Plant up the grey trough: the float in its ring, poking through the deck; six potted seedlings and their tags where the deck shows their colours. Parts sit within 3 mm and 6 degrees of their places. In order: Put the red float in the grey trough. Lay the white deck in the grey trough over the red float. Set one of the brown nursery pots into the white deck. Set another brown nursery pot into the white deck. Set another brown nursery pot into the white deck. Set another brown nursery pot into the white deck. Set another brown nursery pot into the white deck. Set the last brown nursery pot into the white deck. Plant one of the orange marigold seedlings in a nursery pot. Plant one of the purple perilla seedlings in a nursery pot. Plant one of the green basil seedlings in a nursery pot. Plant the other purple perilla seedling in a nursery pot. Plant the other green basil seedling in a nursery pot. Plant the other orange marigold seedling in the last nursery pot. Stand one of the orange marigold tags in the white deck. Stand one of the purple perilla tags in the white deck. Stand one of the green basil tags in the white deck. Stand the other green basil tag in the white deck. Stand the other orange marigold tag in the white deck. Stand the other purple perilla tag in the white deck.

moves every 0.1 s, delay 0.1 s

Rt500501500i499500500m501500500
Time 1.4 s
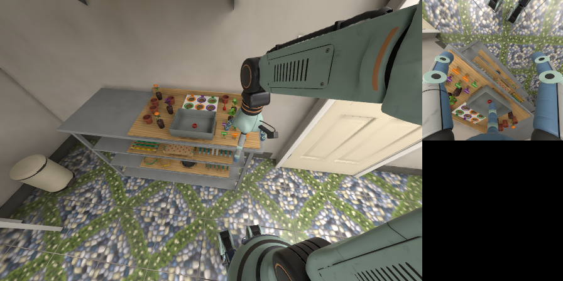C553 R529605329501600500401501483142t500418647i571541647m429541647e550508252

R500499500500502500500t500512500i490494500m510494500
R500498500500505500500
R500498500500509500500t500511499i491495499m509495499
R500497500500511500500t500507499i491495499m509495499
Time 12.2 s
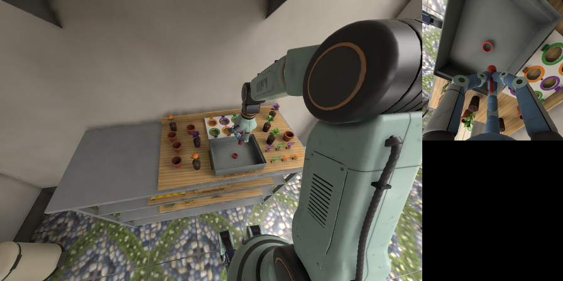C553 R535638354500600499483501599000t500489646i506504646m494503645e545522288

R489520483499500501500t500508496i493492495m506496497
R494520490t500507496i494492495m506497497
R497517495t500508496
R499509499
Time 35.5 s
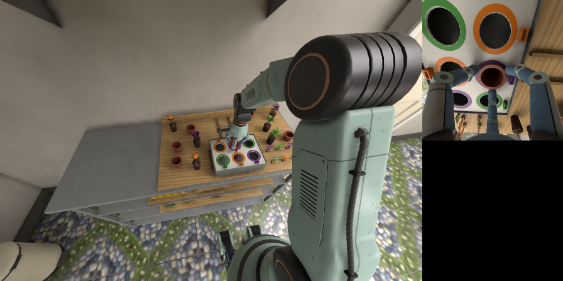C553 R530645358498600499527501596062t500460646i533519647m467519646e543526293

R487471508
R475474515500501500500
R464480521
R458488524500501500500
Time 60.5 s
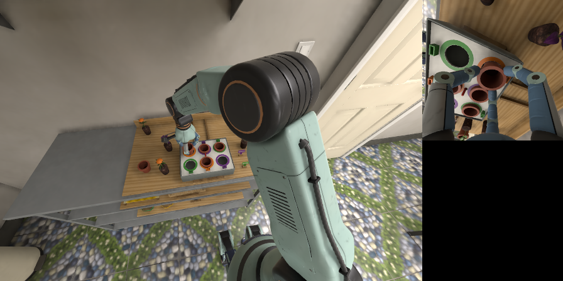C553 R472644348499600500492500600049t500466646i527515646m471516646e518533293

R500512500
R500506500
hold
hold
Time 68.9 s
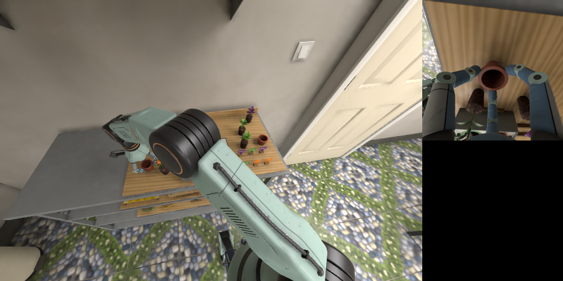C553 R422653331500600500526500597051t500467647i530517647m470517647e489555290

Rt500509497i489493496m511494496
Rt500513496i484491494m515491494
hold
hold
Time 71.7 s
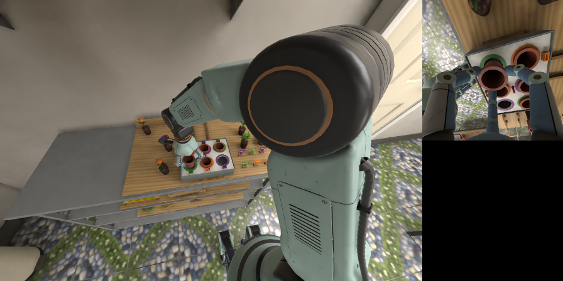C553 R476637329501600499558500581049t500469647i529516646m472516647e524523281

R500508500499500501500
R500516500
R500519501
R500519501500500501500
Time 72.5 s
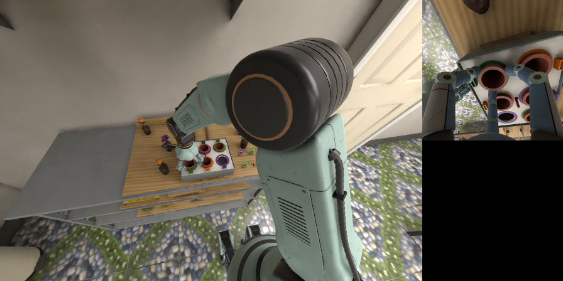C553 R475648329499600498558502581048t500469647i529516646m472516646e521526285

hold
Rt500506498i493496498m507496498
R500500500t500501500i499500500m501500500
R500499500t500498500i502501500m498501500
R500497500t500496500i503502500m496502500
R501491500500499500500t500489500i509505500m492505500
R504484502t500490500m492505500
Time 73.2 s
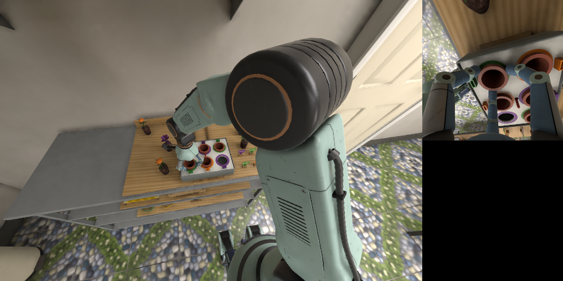C553 R476647329499600498558502581055t500465647i531518646m469518647e522526284

R515482506500497500500t500493500i505503500m495503500
R527485512500494500500t500498500i501501500
R538488517500491500500
R545490520500490500500
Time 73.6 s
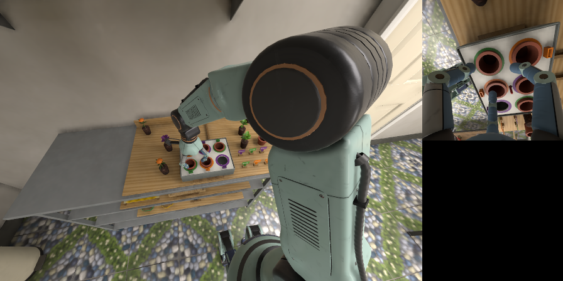C553 R484640333499600498552502585070t500457647i538522646m463521647e529522282

R547491520500489500500
R548491521501488499500
R548490522501488499500
R548490521501488499500
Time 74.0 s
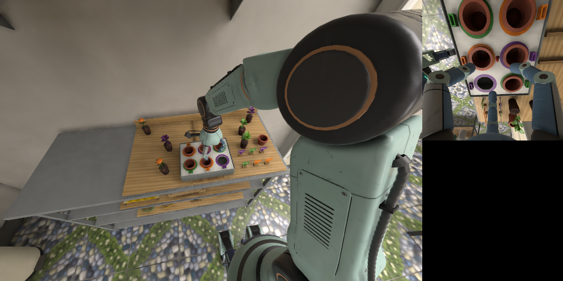C553 R505635342499600499537502593070t500457647i537522646m463521647e537520282

R549491521501488499500
R549491522501488500500
R548490522500488500500
R548491521500487499500
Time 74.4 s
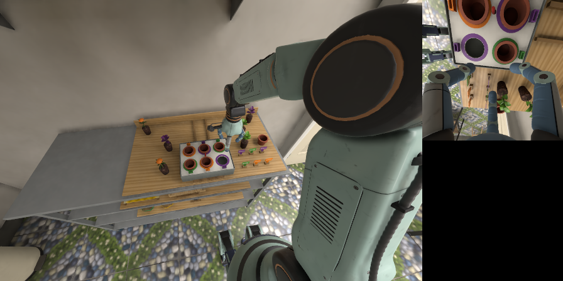C553 R526631351498600499519501598070t500457647i537522646m463521647e544519283

R548492521501487499500
R547493521501487499500
R548496521501488499500
R549501522501488499500
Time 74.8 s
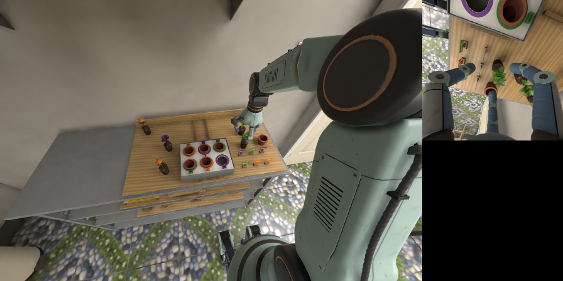C553 R547628360499600499500501600070t500457647i537522646m463521647e550521287

R549508521501488499500
R545515520501489499500
R536524516501491499500
R527530512501493499500
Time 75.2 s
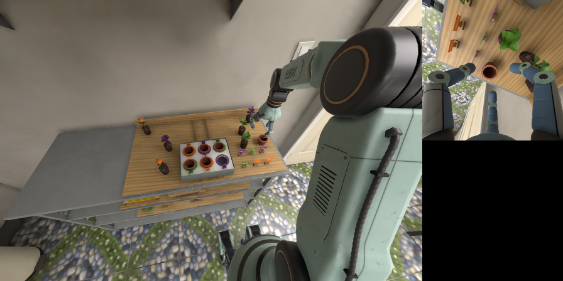C553 R568632369499600500482500598070t500457647i537522646m463521647e557528296

R518532508500495499500
R510529505500497499500
R505524502501498499500
R502519500
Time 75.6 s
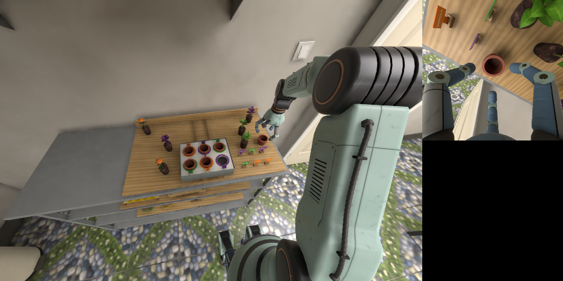C553 R575645372500600499476501597070t500457647i537522646m463521647e560534303

R500511500
R500503500
hold
hold
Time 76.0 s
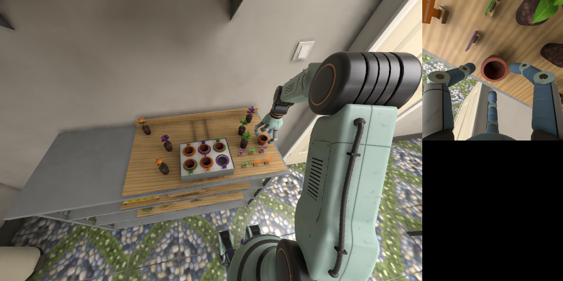C553 R575649372500600500475500597070t500457647i537522646m463521647e561535304

R496504499
R493507498
R494509498
R498509499
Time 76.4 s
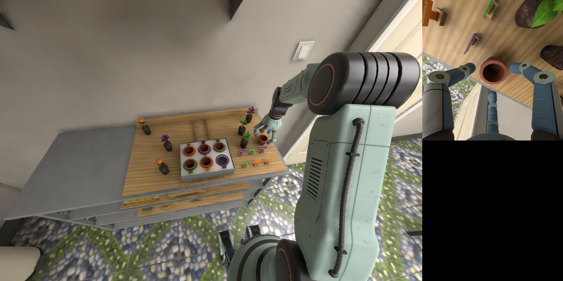C553 R573651372500600500475500597070t500457647i537522646m463521647e560536305

R500506500500499501500
hold
R500500500500500500500
hold
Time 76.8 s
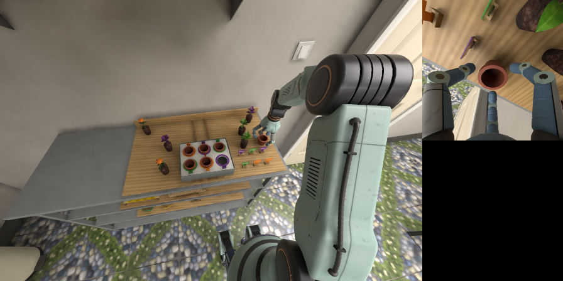C553 R573653372500600500474500597070t500457647i537522646m463521647e560537306

hold
Rt500505500i496498500m504497500
hold
Rt500505500i496498500m504497500
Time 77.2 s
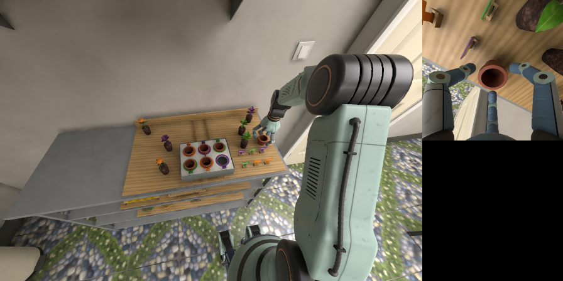C553 R573653372500600500474500597064t500460647i535520646m465520647e560537306

Rt500506500i496497500m505498500
Rt500506500i496497500m505498500
Rt500506500i496498500m505498500
Rt500506500i496498500m504497500
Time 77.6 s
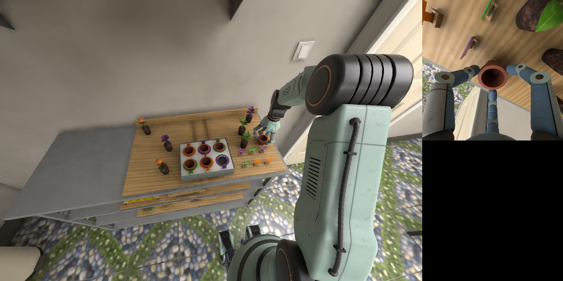C553 R573653372500600500474500597053t500467647i531518647m470517647e560537306

Rt500501500i499500500m500499500
Rt500504498i495497498m505496498
Rt500508497i489493497m511493496
Rt500512496i486491495m515492494
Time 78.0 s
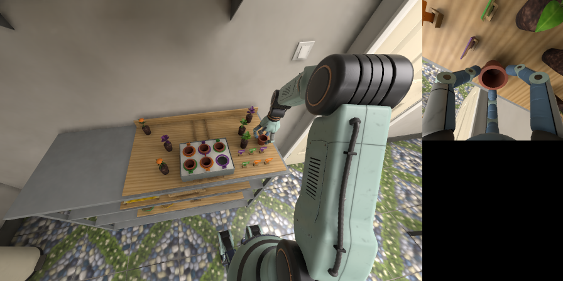C553 R573653372500600500474500597050t500468646i530517646m471516646e560537306

hold
Rm514493495
hold
Rm513493496
R500499500
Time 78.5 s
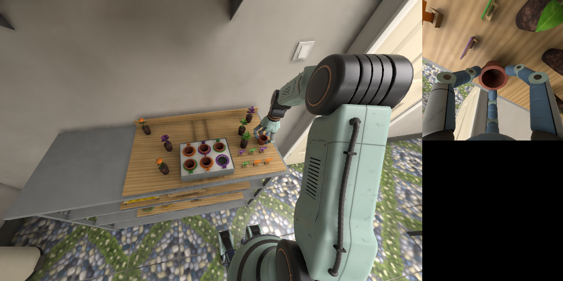C553 R573653372500600500474500597049t500469646i529517646m472516646e560537306

R500491500
R499481500500499500500
R498471499500498500500
R496464498500497500500
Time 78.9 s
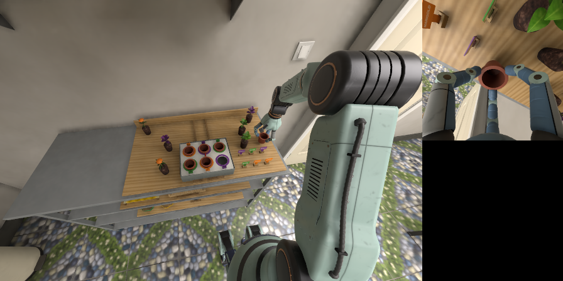C553 R573645372500600500473500596049t500469646i529516646m473517646e559533302

R492458495499496500500
R486455491499494500500
R478458487500491500500
R471464482500489500500
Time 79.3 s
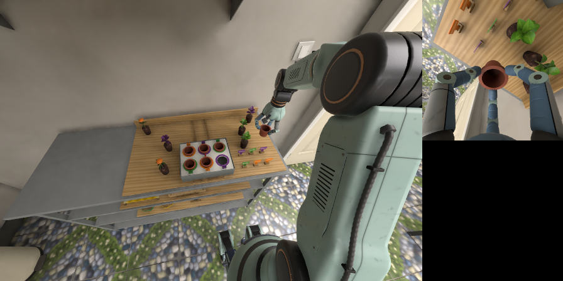C553 R566627368500600500464500593049t500469646i529516646m473517646e555524292

R464474478499488500500
R459484475499487501500
R456494473499486501500
R456501472499485500500
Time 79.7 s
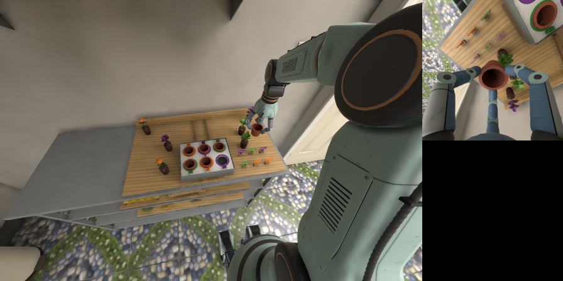C553 R549619357500600500447500584049t500469646i529516646m473517646e550517280

R456506473499486500500
R456508473499486501500i486493496m512491496
R457509473499486501500
R459510473499487501500
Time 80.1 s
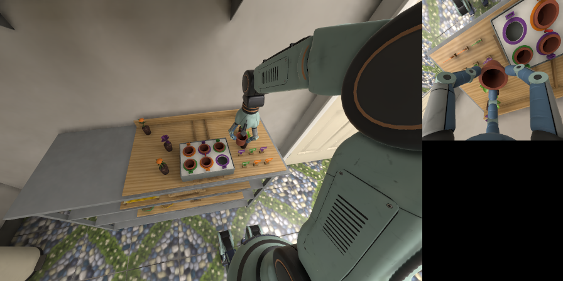C553 R530622345500600499430501571049t500469646i529517646m472516646e546515274

R463514476499489501500
R469518481499491501500
R478521487500494501500
R486522492500496501500
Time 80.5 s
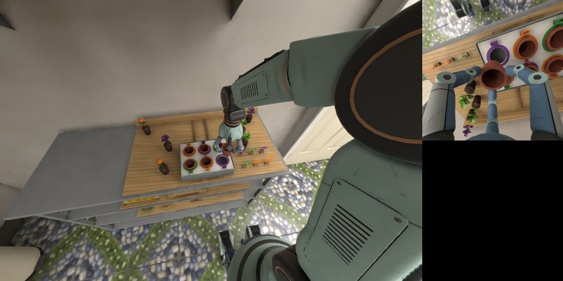C553 R517630337500600499420501560049t500469646i528517646m472516646e542515273

R493519495500497500500m514493495
R497515498
R499509499
R500503500500500501500
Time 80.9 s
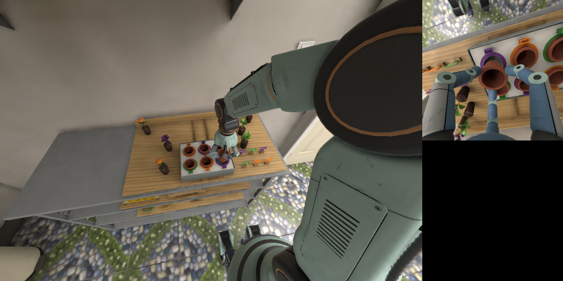C553 R515636335500600499419501558048t500469646i529517646m472516646e540517277

hold
hold
R499508499
R498517498501500500500
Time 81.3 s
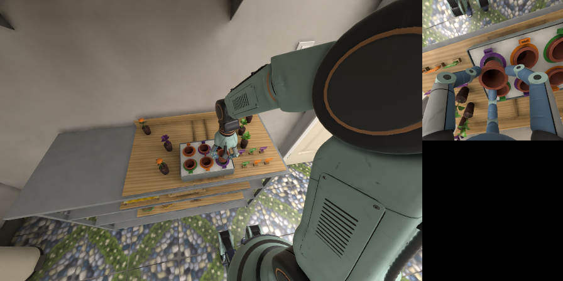C553 R515638335500600499419500558048t500469646i529517646m472516646e540517277

R499521499
R500521499
R500517500
R500512500
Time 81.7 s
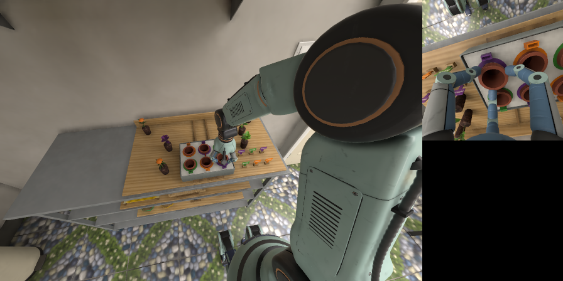C553 R514646335500600500419500558049t500469646i529517646m472516646e538520282

R500506500
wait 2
R500500500t500505498i493496498m507496498
R500499500t500499500i499500500m501500500
Rt500498500i502501500m498501500
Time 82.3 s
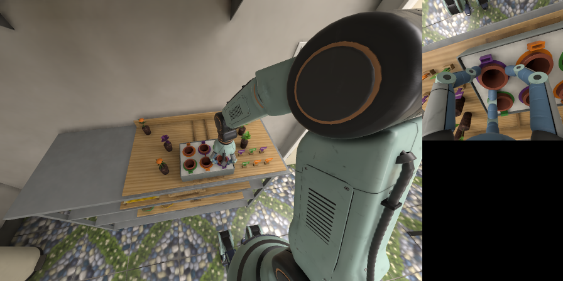C553 R514648335500600500419500558049t500468646i529517646m472516646e538520283

R500497500t500496500i503502500m497502500
R500490500t500489500i509505500m491505500
R498482499t500488500i510506500m490506500
R489477498t500492500i506504500m493504500
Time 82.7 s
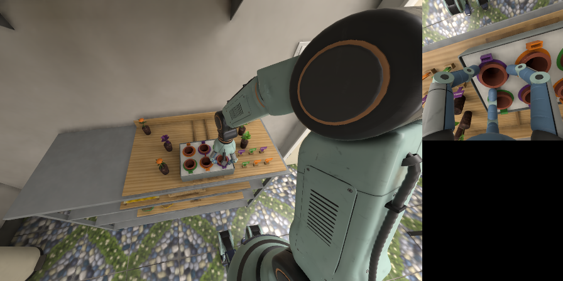C553 R514645335500600500419500558063t500460647i535520647m466520646e539518280

R478475498
R465481497
R454488495
R449492493
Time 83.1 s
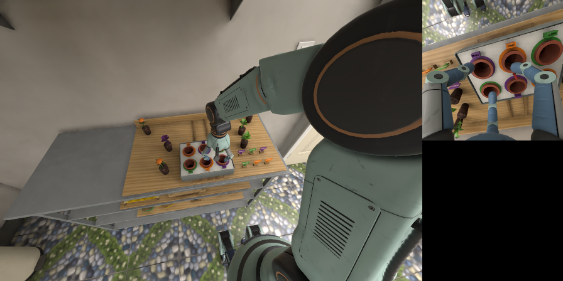C553 R502635333500600500419500558073t500455646i539523647m462522646e535518277

R447493493500499500500
R447493494
R447494494
R448494493
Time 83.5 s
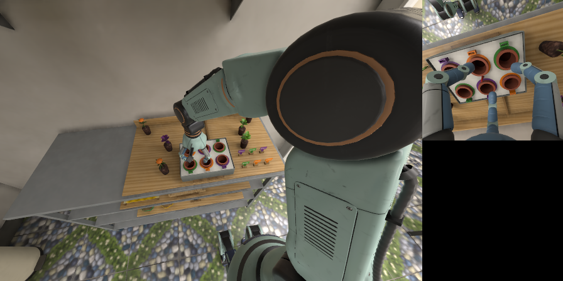C553 R479632331501600500418500558073t500455646i539523647m462522646e526521279

R449494494
R452494494
R456495495
R462497495
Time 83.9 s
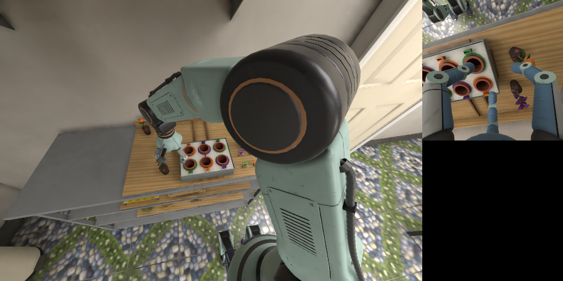C553 R457629328501600500418500558073t500455646i539523647m462522646e515526281

R468499496
R477503497
R485507498500500500500
R492505499
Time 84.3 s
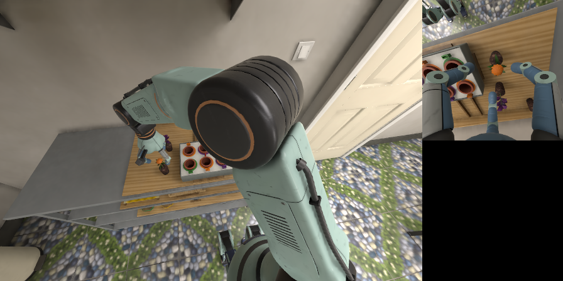C553 R445630326501600500418500558073t500455646i539523647m462522646e508531282

R497502500
hold
hold
R501509501500500501500t500505500i496497500m504498500
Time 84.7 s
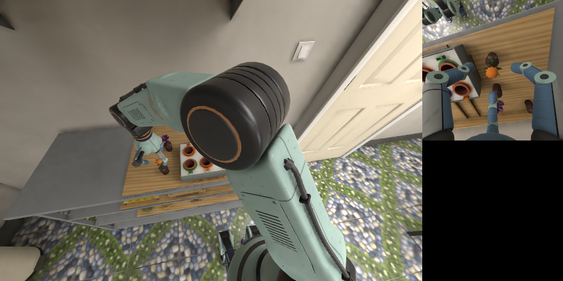C553 R444631326501600500418500558073t500455646i539523647m462522646e508531282

R502520502
R501528501t500505500i496497500m504497500
R500532500t500505500i496497500m504497500
R500531500t500505500i496498500m504498500
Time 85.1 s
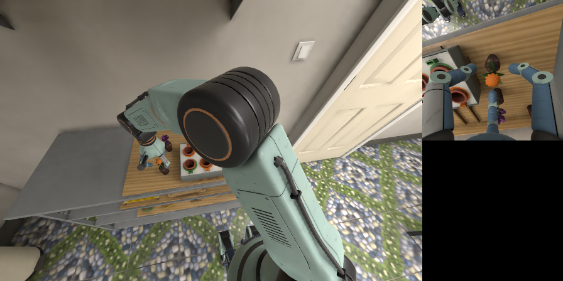C553 R444642327500600500418500558063t500461647i535520647m466520646e505535285

R501528500t500505500i495498500m504498500
R501521500500501501500t500505500i495498500m504498500
R500515500t500505500i496497500m504498500
R500508500500500500500t500505500i496497500m504498500
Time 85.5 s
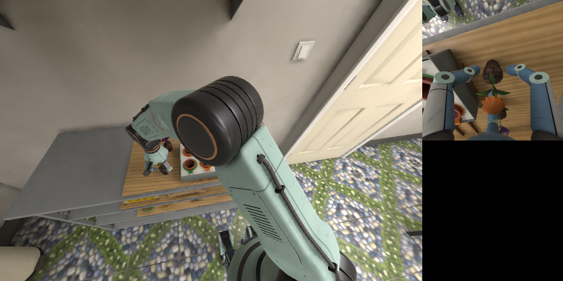C553 R444651327499600500419499558051t500468647i529517647m470517646e502539287

Rt500505500i496497500m504498500
Rt500505500i495498500m504498500
Rt500505500i495498500m504498500
Rt500505500i495498500m504498500
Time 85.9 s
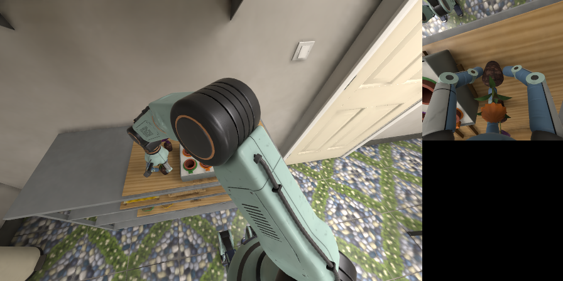C553 R444652327500600500419500558040t500473647i524515647m475515646e502539287

Rt500499500i500499500m504498500
Rt500499500m504497500
Rm504497500
Rm501499500
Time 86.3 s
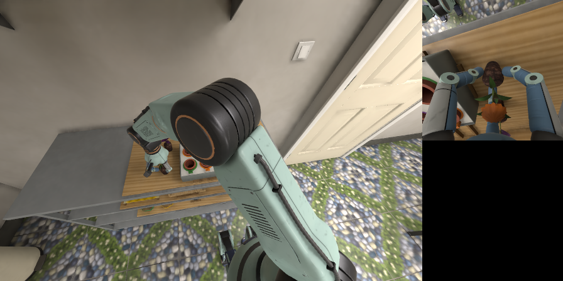C553 R444652327500600500419500558038t500473647i525514647m479512647e502539287

Rt500505498i493497498m504498498
R500499500t500508497i489494496m508496496
R501490500500501500500t500509497i488494496m509495496
R502480500500503500500i490494496
R508472501500507500500
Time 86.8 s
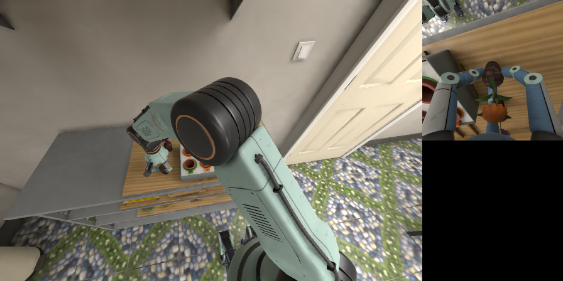C553 R444649327500600500419500559035t500475646i523513647m479512646e504537286

R514468502500511500500
R521471502499515500500
R525477502499518500500
R527483503500519500500
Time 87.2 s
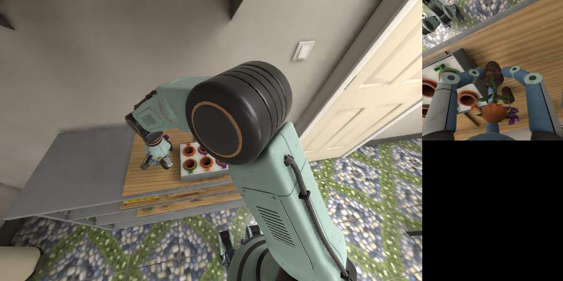C553 R451637327499600500432499573035t500475646i523513647m479512646e512529283

R528487503500519500500
R527491503500519499500
R528492503500520499500
R527494503499519500500
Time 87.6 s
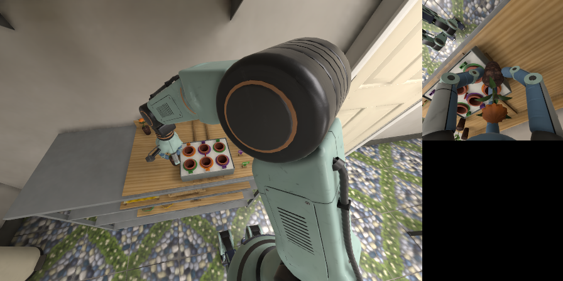C553 R463632329499600500456499590035t500475646i523513647m479512646e521523280

R528494503499519500500
R528494503500519500500
R528495502500519500500
R529495502500519499500
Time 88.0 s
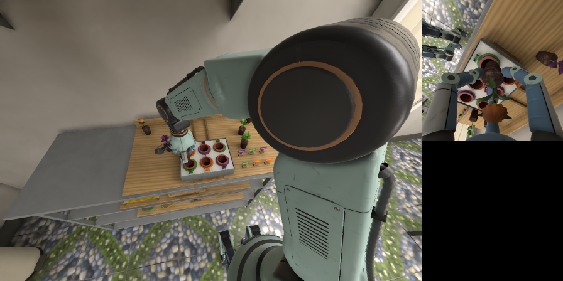C553 R476629330498600500484499599035t500475646i523513647m479512646e528519277

R528495503500518499500
R527496503499517500500
R525499503499515500500
R521504503500513500500
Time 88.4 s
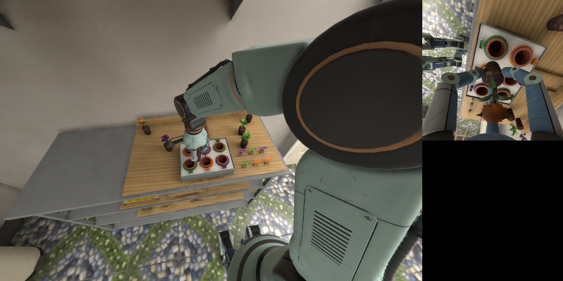C553 R488627331498600500511500599035t500475646i523513647m479512646e534517274

R517509502500511499500
R512512501500508499500
R507513501500505500500
R503509500
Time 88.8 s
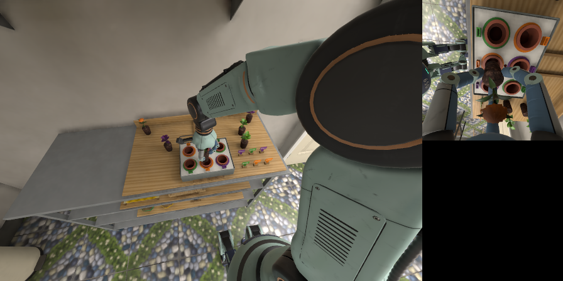C553 R495632332498600500525500597035t500475646i523514647m479512646e535517276

hold
hold
hold
R500509500500501499500
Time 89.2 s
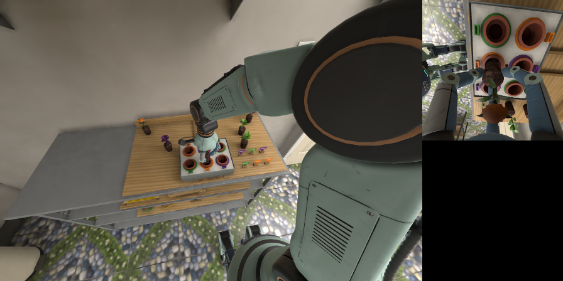C553 R495633332498600500526500596035t500475646i523514647m479512646e535517276

R501518500
R501523500
R500522500
R500518500
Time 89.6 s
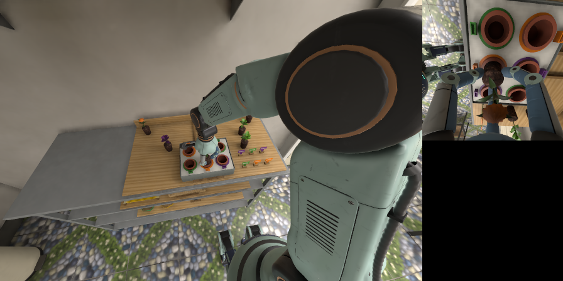C553 R495642332499600500527500596035t500475646i523514647m479512646e532520281

R500513500
R501507500
hold
Rt500508497i489493495m510494496
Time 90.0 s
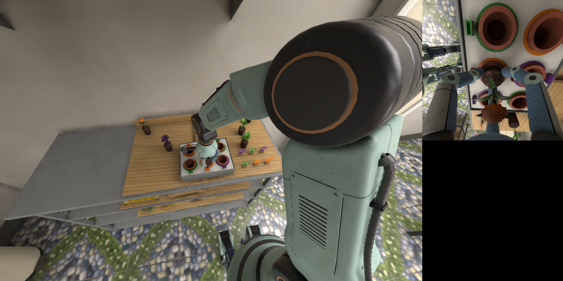C553 R495645332499600500527500596034t500474646i523513646m479512646e531521282

Rt500509497i488492495m511494496
Rt500508497i490494496m509495496
Rt500503499i497498499m503498499
R500500500t500499500i501501500m499501500
Rt500497500i503502500m497502500
R500497500t500495500i504503500m495503500
R500490500t500483500i515509500m483510500
R500481500t500483500i515508500m483509501
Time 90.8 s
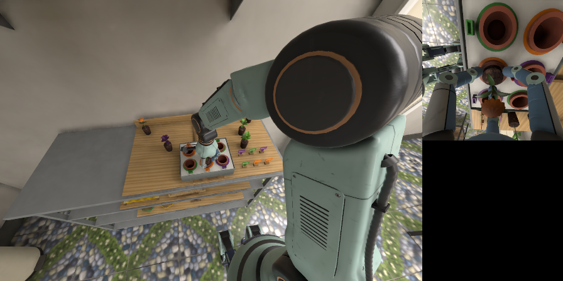C553 R495643332499600500527500596049t500467647i528517647m473516646e532520281

R499472500t500488500i511506500m488507501
R498466500m495503500
R491464505
R480467511
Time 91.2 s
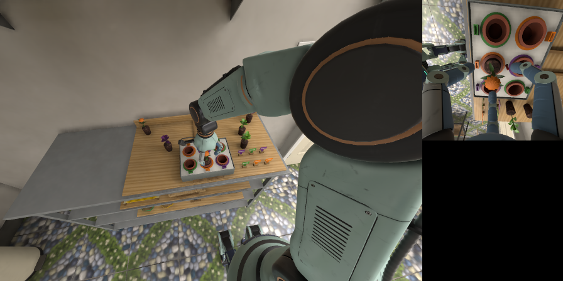C553 R494629333499600501527500596074t500455647i539522647m461522647e535517275

R467482518
R457497524
R453504526
R453505526
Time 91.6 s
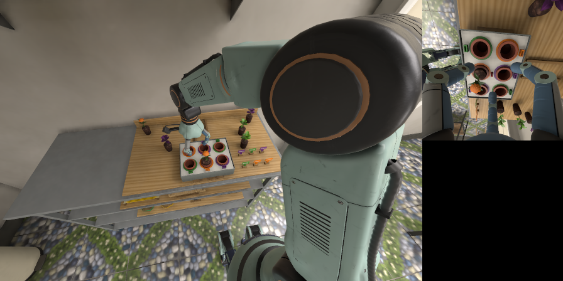C553 R477625342500600500527500596074t500455647i539523647m461522646e526523282

R452504526
R454504525
R457505524
R460505522
